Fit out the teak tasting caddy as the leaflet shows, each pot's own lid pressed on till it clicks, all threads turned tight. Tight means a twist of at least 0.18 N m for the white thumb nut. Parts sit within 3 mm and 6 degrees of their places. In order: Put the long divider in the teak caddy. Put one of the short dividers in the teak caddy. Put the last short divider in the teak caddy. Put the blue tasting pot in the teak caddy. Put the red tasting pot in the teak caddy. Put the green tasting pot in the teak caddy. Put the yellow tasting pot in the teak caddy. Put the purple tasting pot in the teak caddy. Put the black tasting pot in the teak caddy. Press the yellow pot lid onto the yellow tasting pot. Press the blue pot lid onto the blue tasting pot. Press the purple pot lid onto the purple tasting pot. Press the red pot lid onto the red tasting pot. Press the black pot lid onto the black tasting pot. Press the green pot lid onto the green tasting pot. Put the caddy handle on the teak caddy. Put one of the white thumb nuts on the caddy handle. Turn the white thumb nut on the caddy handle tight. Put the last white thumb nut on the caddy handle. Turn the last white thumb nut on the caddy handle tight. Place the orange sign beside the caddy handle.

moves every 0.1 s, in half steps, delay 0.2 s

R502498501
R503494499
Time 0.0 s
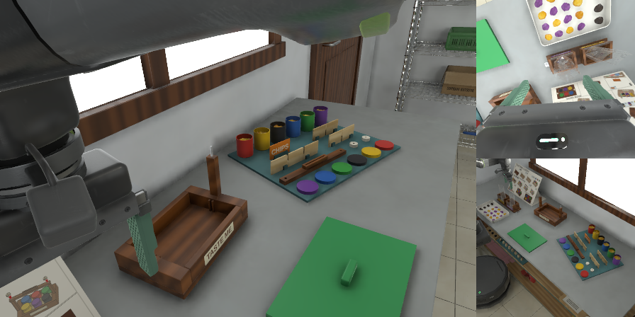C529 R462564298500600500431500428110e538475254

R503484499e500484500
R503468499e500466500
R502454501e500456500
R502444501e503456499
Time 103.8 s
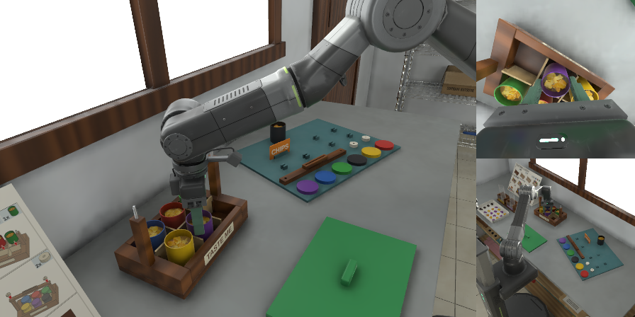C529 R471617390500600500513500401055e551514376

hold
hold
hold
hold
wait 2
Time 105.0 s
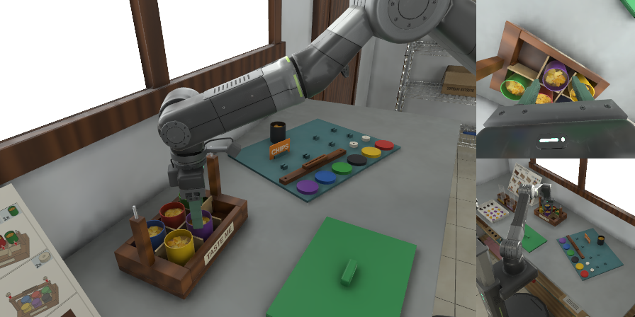C529 R471607391500600500512500401065e554507377

R561416568500518500500
R573438588500522500500
R578458598500522500500
R579474605501522498500
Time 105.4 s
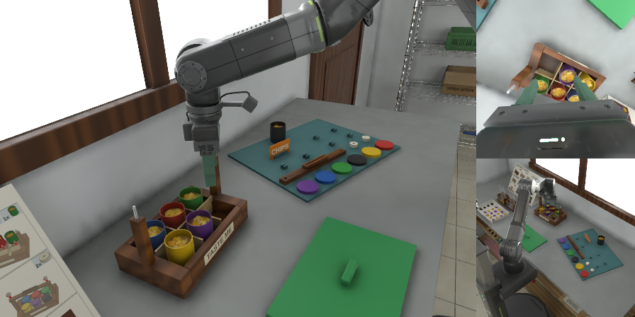C529 R481590402499600500502500400072e562494381

R576486608501522498500
R573496611500522500500
R570504614500522500500
R567510617500522500500
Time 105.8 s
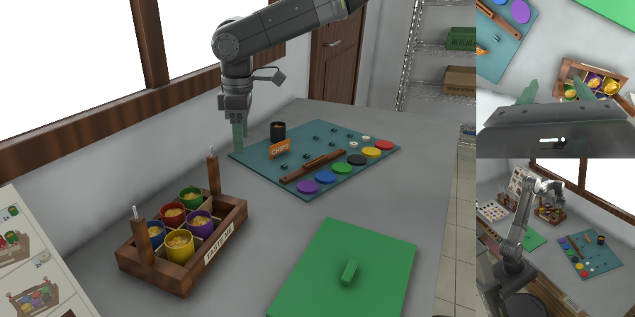C529 R499586428499600500483500401072e574482395

R560516617500522500500
R555518619501522498500
R551522620503522499500
R546526621502522501500
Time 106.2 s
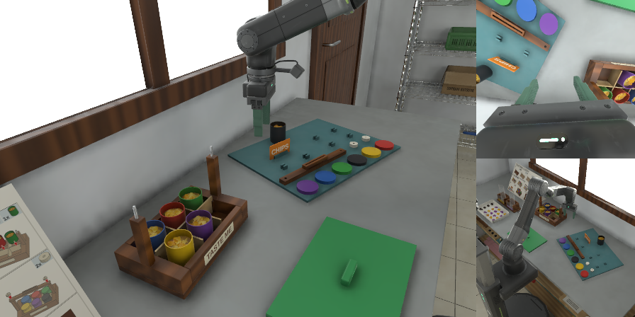C529 R512589453500600500467500406072e578482409

R542530621500522500500
R537532623500522500500
R533536622502522501500
R528538623502522501500
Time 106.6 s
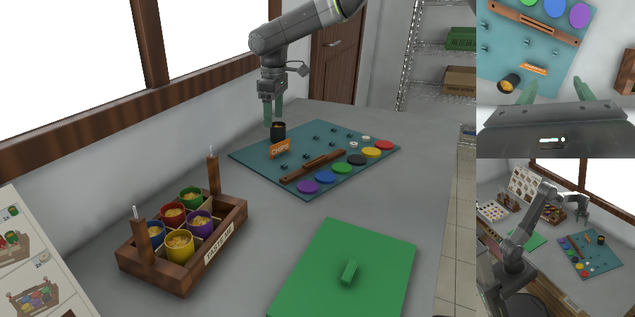C529 R520596480500600499452499412072e578490425

R525540621500522500500
R518542615500522500500
R514542603502520501500
R511538576503514499500
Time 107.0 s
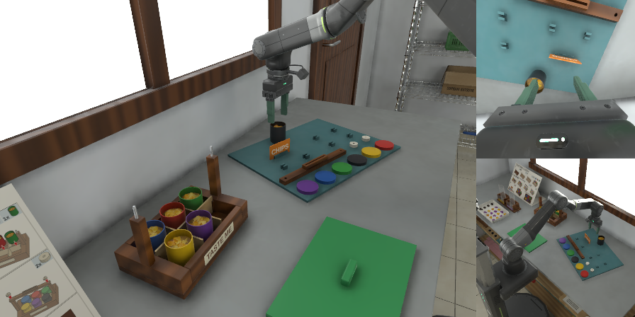C529 R525605507500600499438499422072e578506441

R507530547503508499500
R501516522502504501500
hold
R501498498
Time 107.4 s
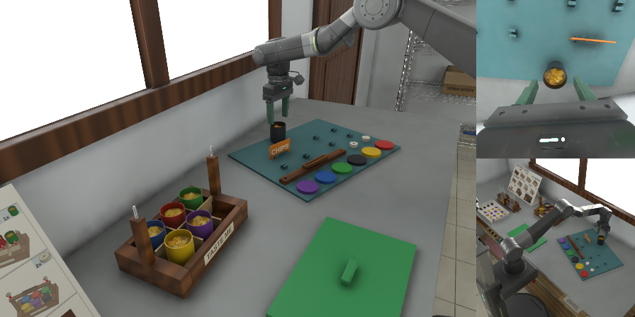C529 R527611518500600500432500426072e577517448

R501498496
R501500496
R501510496
R501520496
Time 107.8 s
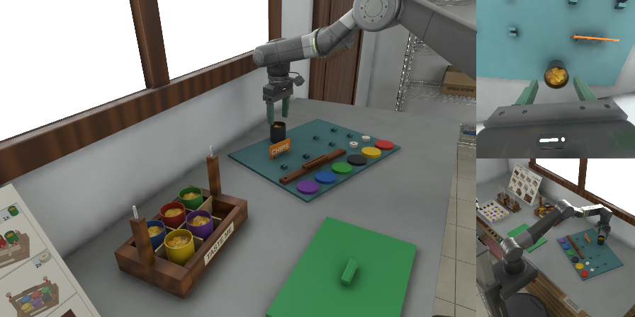C529 R527612519500600500432500427072e577518449

R501528496
R501530498
R503522499
R503510499
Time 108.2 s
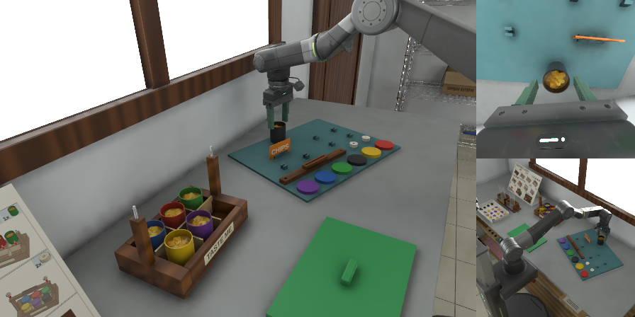C529 R527618519500600500432500427072e576521449

hold
hold
R501498498500500500480
hold
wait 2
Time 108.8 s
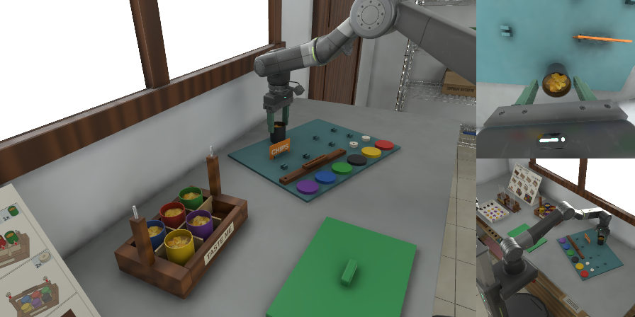C529 R527619519500600500432500427072e576522450

hold
hold
hold
R501498498500500500496
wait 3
